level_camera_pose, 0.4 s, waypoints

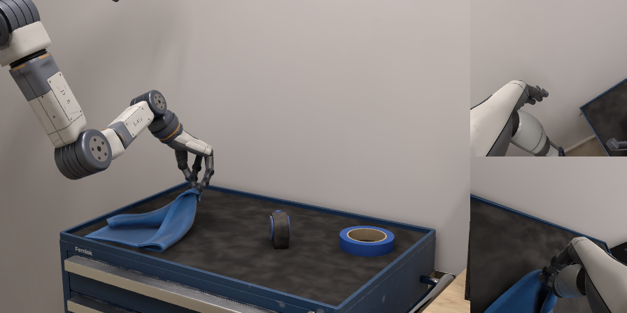R -99 524 1698, 2 100 1, 88 -2 47, 0, tips 12 47 122, 21 44 123, 3 56 128, -13 47 122, -27 49 110. L -228 107 1793, 0 100 0, -56 0 -83, 96, tips 15 12 123, 21 -106 124, 4 -106 125, -13 -107 122, -28 -104 102. Camera 611, 0 26 97, 100 1 0
R475631674502600501588498547000t500500500i500500500m500500500r500500500l500500500 L443527698500600500444500417096t500500500i500500500m500500500r500500500l500500500

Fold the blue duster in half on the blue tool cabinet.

R487635669502600500598498520000t508532481i497484491m502483491l500501500
